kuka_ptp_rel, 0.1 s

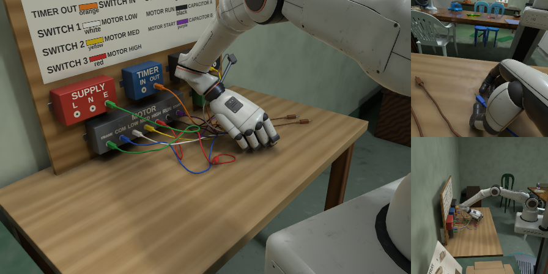R joints -1 71 57 -63 110 157, 641 -147 1, 6 -48 -88, -99 -13 1, 13, tips 24 42 155, 24 91 157, 9 62 106, -14 57 94, -30 56 84. Torso joints 576. Base. Camera -73 384 497, 79 -38 -48, -45 -89 -4

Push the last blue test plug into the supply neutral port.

PTP_REL {A1 -0.04, A2 0.10, A3 -0.02, A4 0.06, A5 -0.07, A6 0.09}
GRIP(13.7)
